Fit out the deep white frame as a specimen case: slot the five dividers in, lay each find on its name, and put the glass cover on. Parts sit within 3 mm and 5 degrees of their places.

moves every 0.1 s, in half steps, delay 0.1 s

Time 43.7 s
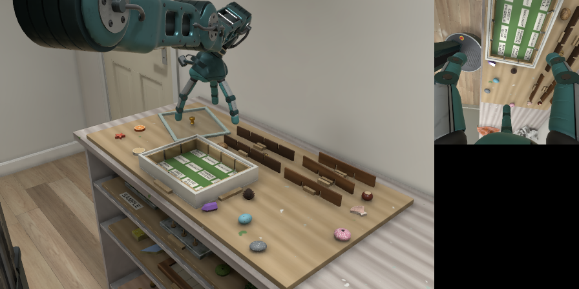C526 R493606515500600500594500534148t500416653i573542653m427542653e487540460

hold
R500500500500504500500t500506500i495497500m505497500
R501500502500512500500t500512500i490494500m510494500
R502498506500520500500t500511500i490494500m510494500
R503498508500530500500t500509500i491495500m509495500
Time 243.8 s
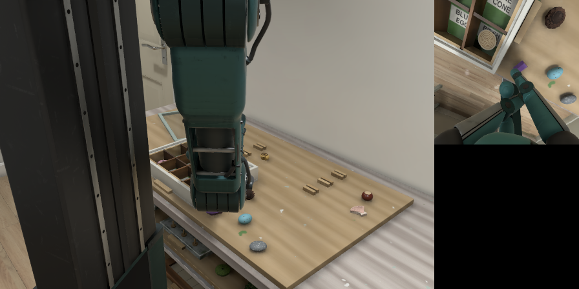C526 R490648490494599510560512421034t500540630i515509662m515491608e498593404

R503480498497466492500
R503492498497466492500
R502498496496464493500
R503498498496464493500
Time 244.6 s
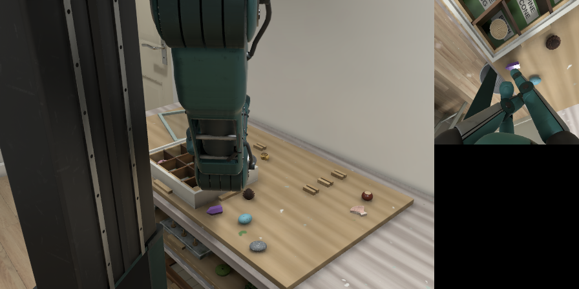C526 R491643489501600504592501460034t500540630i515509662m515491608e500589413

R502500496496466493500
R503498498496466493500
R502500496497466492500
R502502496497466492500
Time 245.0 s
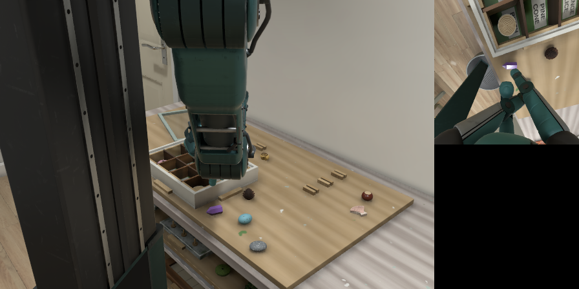C526 R492643488506600503599495486034t500540630i515509662m515491608e500586418

R502506496497464492500
R502512499497466492500
R502528496497470492500
R502538496497474495500
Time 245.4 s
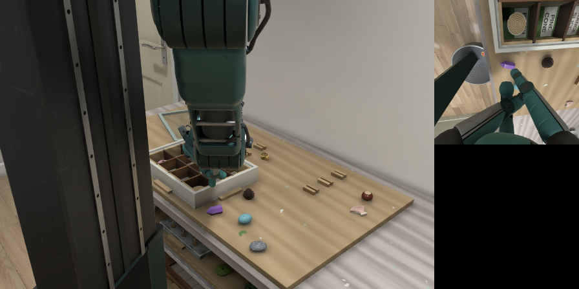C526 R492645487511599503599489512034t500540630i515509662m515491608e499583422

R502538499498484497500
R500530500
R500516500
hold
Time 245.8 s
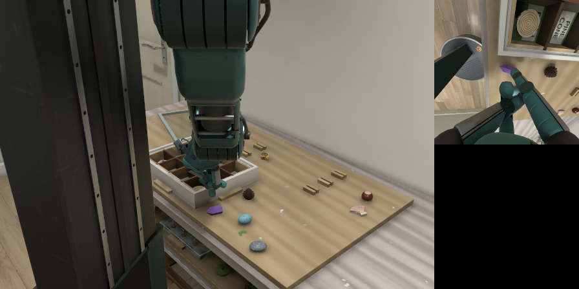C526 R493653487513599503596486525034t500540630i515509662m515491608e498581425

hold
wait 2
Ri507504501m499501508
Rm494503512
Ri507504501m493504513
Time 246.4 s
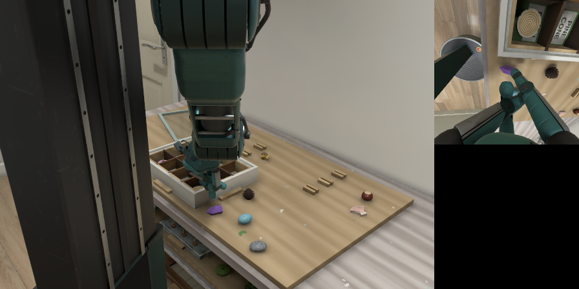C526 R493653487513599503596486525034t500540630i516509662m515491609e498581425

Ri507504500m492505513
Ri507504500m491505512
Ri507504500m490506512
Ri507504499m489506511
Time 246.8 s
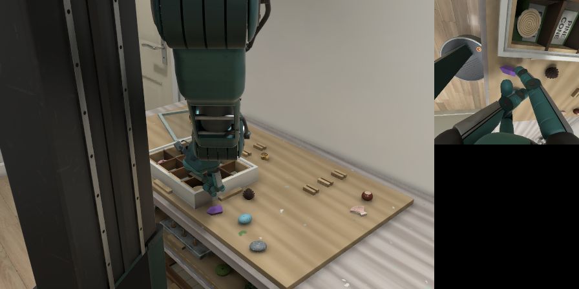C526 R493653487513599503596486525031t500535635i525514663m507496626e498581425

Ri507504499m488507510
Ri507504499m488507509
Ri507504499m487508509
Ri507504498m486508508
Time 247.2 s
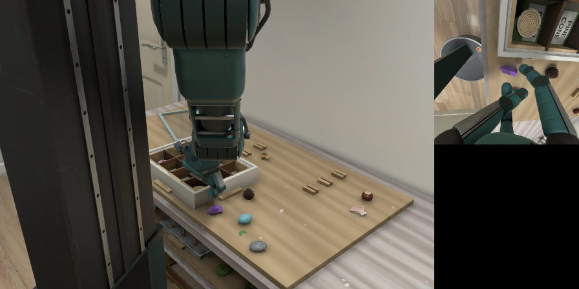C526 R493653487513599503596486525037t500535635i532519662m493504639e498581425

Ri507504498m486508507
Ri507504498m504498502
Ri507504498m485509505
Ri507504497m485509504
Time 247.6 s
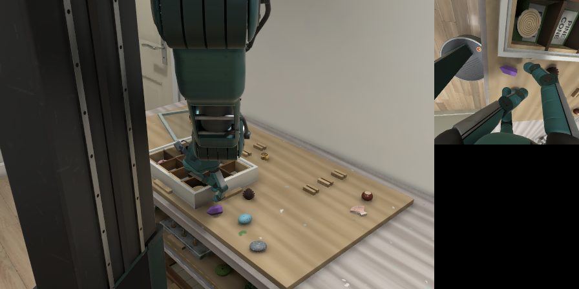C526 R493653487513599503596486525054t500535635i540523660m480512647e498581425

Ri507504497m484509505
Ri507504497m485509502
Ri505503497m488507501
Ri501501497
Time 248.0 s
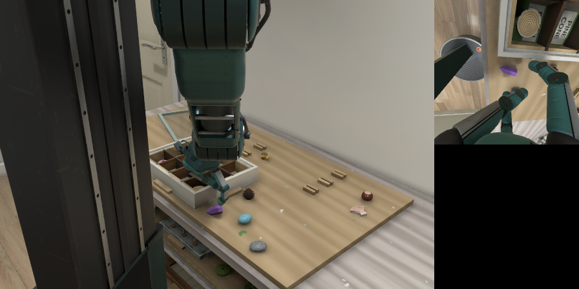C526 R493653487513599503596486525071t500535635i548528657m464521653e498581425

Ri499499498
Ri496498498
Ri496498498
hold
hold
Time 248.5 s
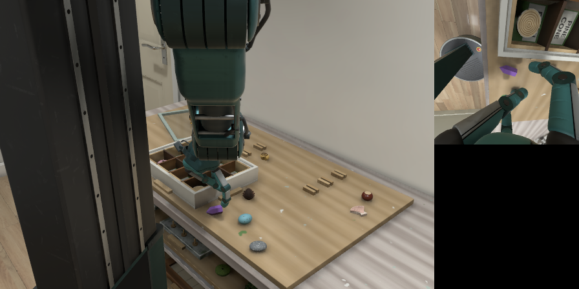C526 R493653487513599503596486525076t500535635i545526653m456526653e498581425

R499512498
R499524498
R499532498
R500534500
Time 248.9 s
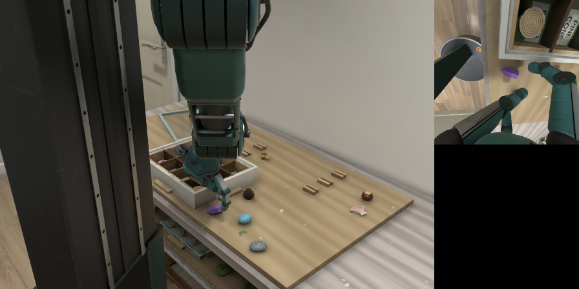C526 R493657487513599503596486525076t500535635i545526652m456526653e498580425

R500528500
R497522499i501500500
R497520499
R497506507497498499500
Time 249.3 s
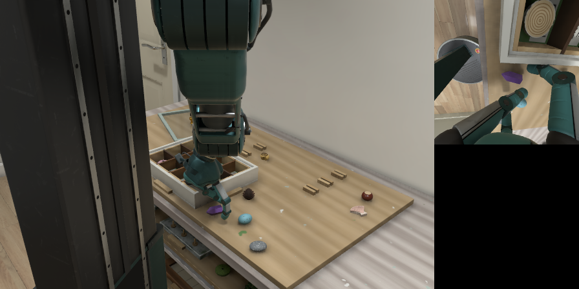C526 R493662486513599504596486524074t500535635i543525652m456526653e499579427

Ri503502500
R497500502i503502500
hold
Ri503502500
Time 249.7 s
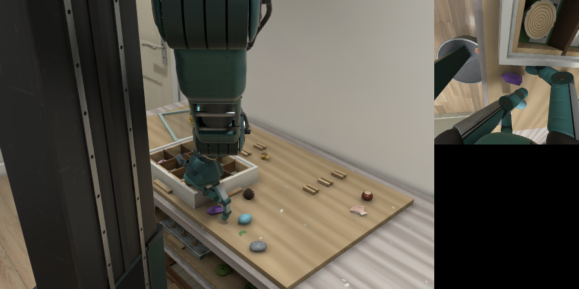C526 R493662486514599504596486524073t500535635i541524652m456526653e499579427

hold
hold
hold
hold
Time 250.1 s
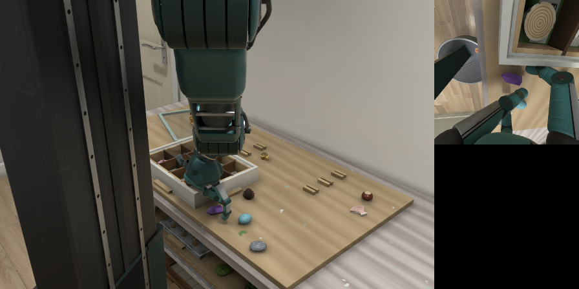C526 R493662486513599504596486524073t500535635i541524652m456526653e499579427

hold
hold
hold
hold
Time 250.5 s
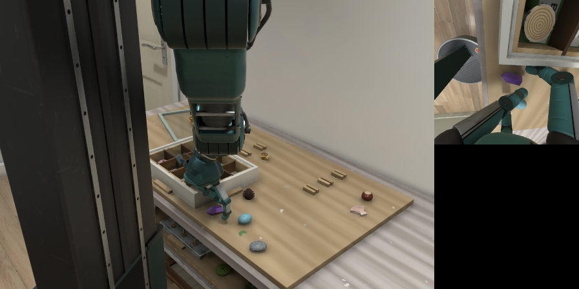C526 R493662486513599504596486524073t500535635i541524652m456526653e499579427

hold
hold
hold
hold
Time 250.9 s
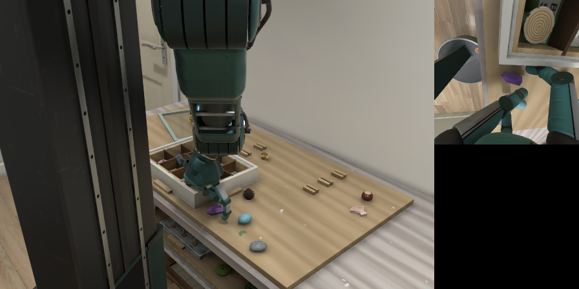C526 R493662486513599504596486524073t500535635i541524652m456526653e499579427

hold
Ri501501502m501499501
Ri478487510m519489509
Ri466481508m527484509
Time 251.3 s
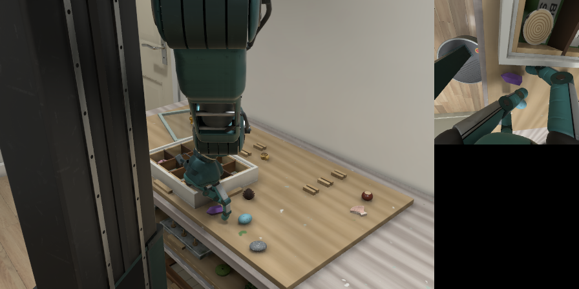C526 R493662486513599504596486524072t500535635i541524653m456525653e499579427

hold
Ri487493499m516491501
Ri496498499m506497500
Ri501501500
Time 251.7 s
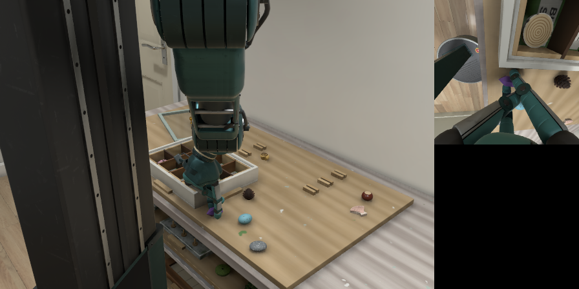C526 R492662487514599504596486525035t500535635i514508662m478513663e498578428

Rm505497499
Ri502501500m507496499
Rt500499501m508495498
Ri501501500m505497499
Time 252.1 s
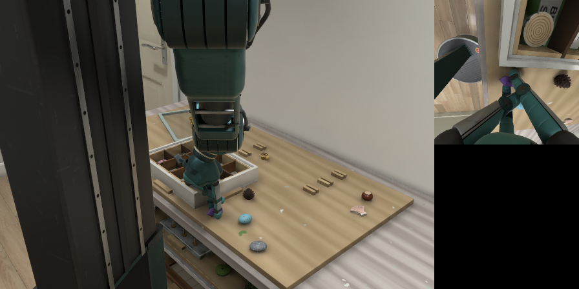C526 R493662487514599503596486525034t500535635i513508662m478513663e498578428

hold
hold
Rt500499501
hold
Rm503499499
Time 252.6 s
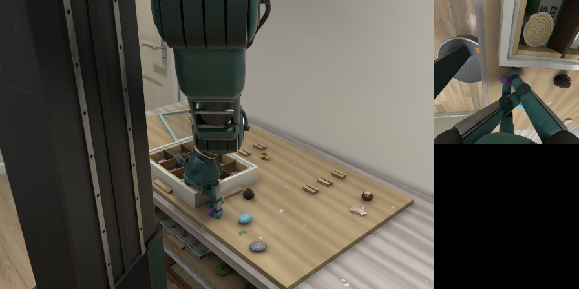C526 R493662487514599503596486525033t500534637i513508661m478513663e498578428

hold
hold
hold
R500498500
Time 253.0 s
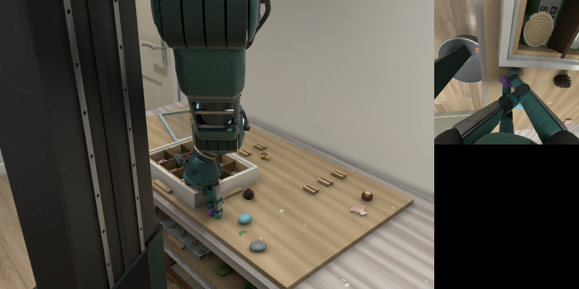C526 R493662487514599503596486525033t500533637i512507661m476514663e498578428

R500496500
R500494500
R500490500
R500486500
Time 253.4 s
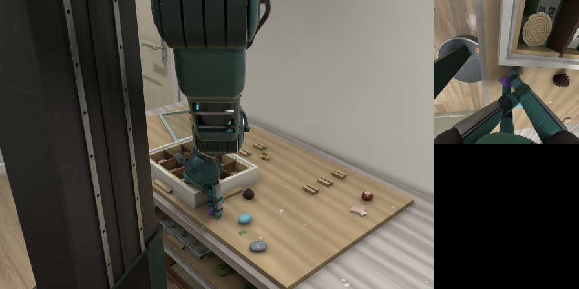C526 R493661487514599503596486525033t500533637i512507661m476514663e498578428

R499482498
R499472498
R500460500
R500444500
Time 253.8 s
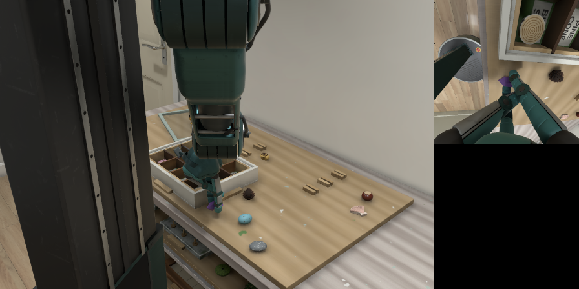C526 R493656487514599504596486525033t500533637i512507661m476514663e498580425

R500434500
R500446500
R500466500
R500484500
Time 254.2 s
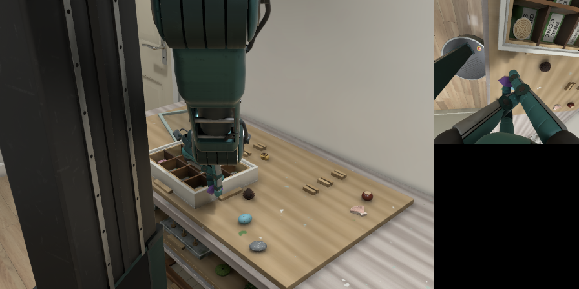C526 R493644487513599504596486525033t500533637i512507661m476514663e498582423

hold
hold
B499500499
B493500491
B483500475
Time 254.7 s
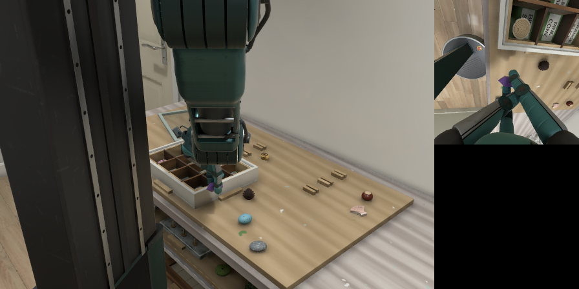C526 R493643487513599503596486525033t500533637i512507661m476514663e498582423

R498500501 B471501457
B461502444
R494502502 B456502437
B455503437
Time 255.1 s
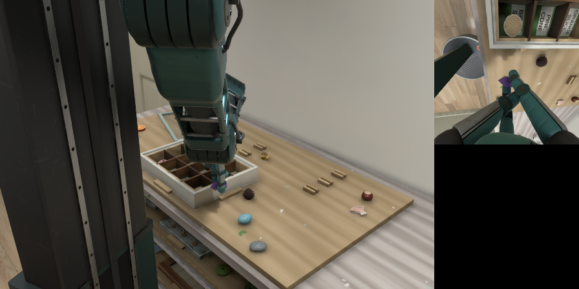C526 R496643489514599502598486514033t500533637i512507661m476514663e493582426

B458502441
B465502451
B476501465
B487501482
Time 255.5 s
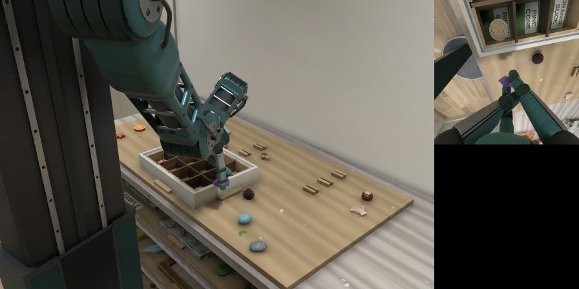C526 R498643493514599499599486496033t500533637i512507661m476514663e485582430

R502498496 B493500501
B489500519
B479500537
R493500507 B468499551
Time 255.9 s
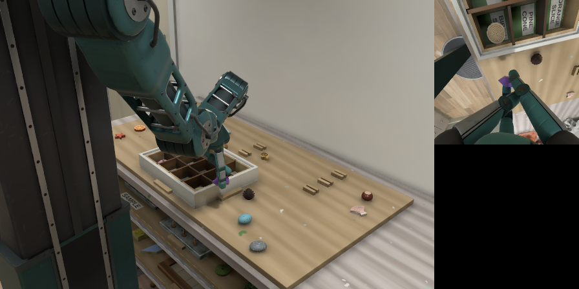C526 R496643495514599499599486495033t500533637i512507661m476514663e481582433

R488502511 B461498562
B457498567
B458498565
B462498560
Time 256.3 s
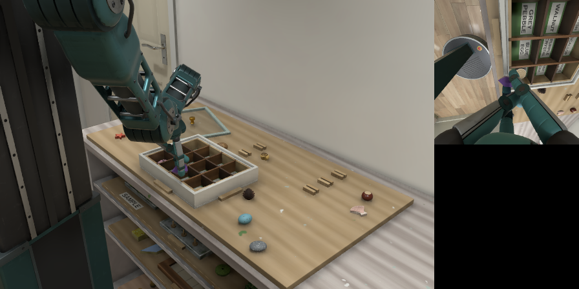C526 R464643513514599501598486512033t500533637i512507661m476514663e461582448

B470499549
B479499533
B490500516
R507500500
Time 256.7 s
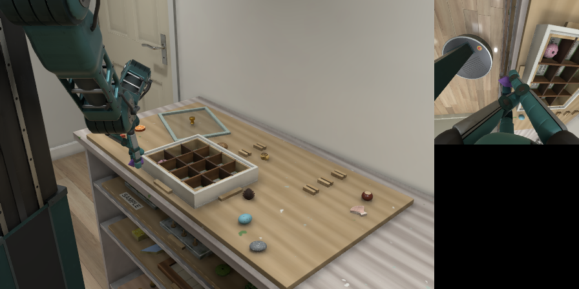C526 R435643521514599504595486527033t500533637i512507661m476514663e443582458

hold
hold
R501498497
hold
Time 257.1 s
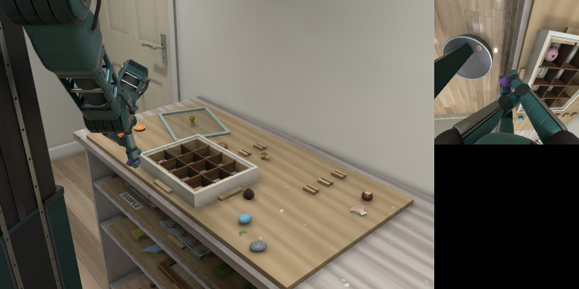C526 R435643522513599504595486527033t500533637i512507661m476514663e442582458

hold
hold
hold
hold
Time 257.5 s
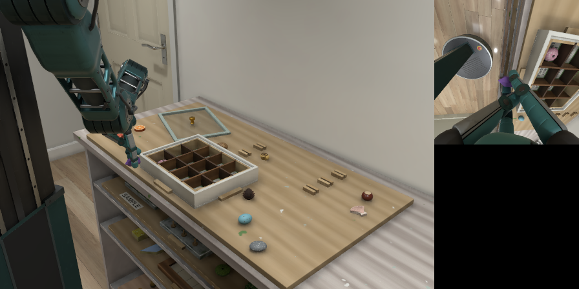C526 R435643522514599504595486527033t500533637i512507661m476514663e442582458

hold
B503500506
B509500518
B516500532
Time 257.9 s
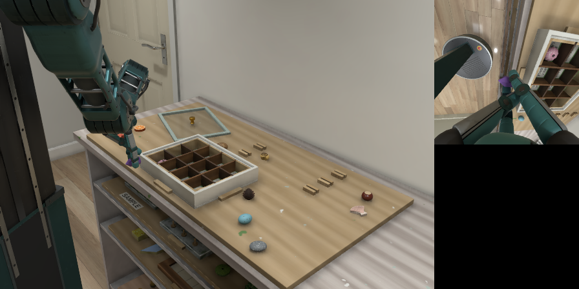C526 R435643521513599504595486528033t500533637i512507661m476514663e442582458

B522501545
R503498498 B527501556
B531502564
R500500500 B534502569
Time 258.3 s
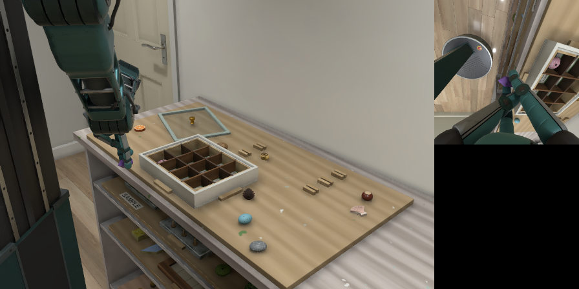C526 R429643519513599506591486540033t500533637i512507661m476514663e444582458

B535502571
B535502570
B533502567
B530502560
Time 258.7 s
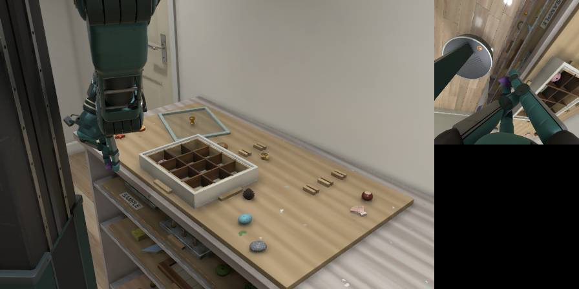C526 R420643514511599508580486558033t500533637i512507661m476514663e449582457

B524501550
B518501537
B512501525
R497500499 B505500511
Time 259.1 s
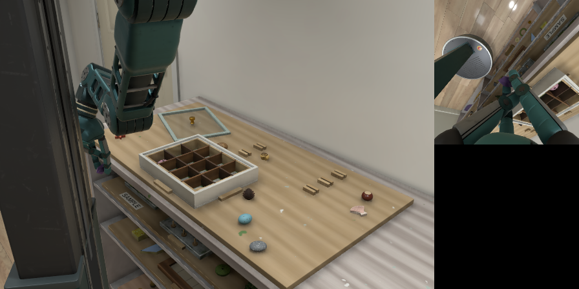C526 R415643510510599510570486570033t500533637i512507661m476514663e452582458

R500500500
hold
hold
hold
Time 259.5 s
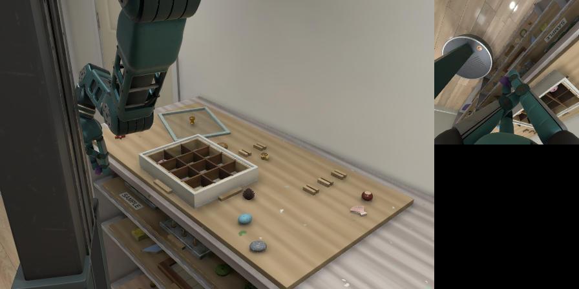C526 R414643509510599510569486571033t500533637i512507661m476514663e453582458

hold
R519500507500508500500
R541500514500516500500
R568502522500524500500
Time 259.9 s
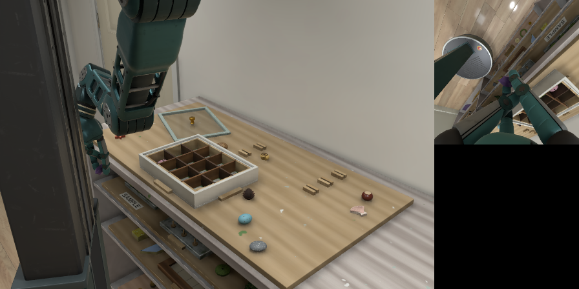C526 R416643510510599510570486570033t500533637i512507661m476514663e453582458

R588502530500532500500
R597502533500536500500
R598500535500536500500
R598502535500536500500
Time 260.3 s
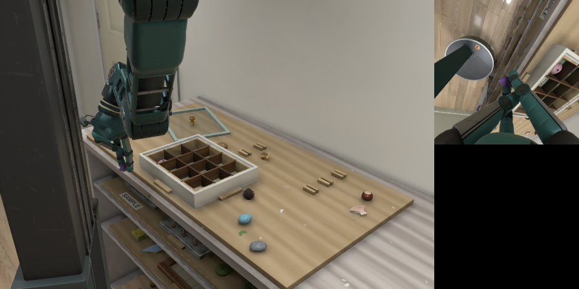C526 R434643515512599507584486552033t500533637i512507661m476514663e462585458

R597502533502536499500
R596502532502536499500
R597502533500536500500
R597502533499536498500
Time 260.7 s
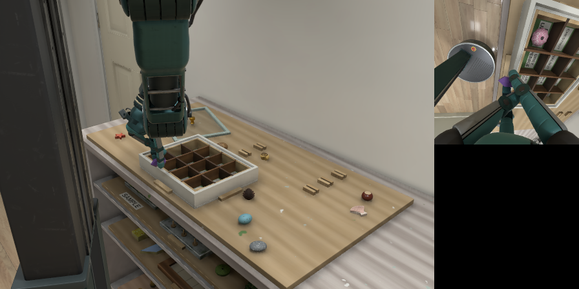C526 R455644523513599504595486527033t500533637i512507661m476514663e472585460

R596500534501536497500
R590500533502534499500
R580502528500530500500
R558500518500522500500
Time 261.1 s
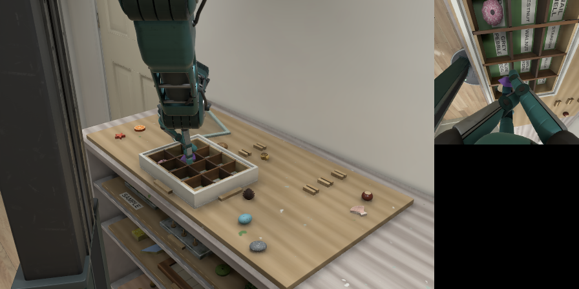C526 R476644530514599500599486501033t500533637i512507661m476514663e481582464

R535500513502514499500
R515500504
hold
hold
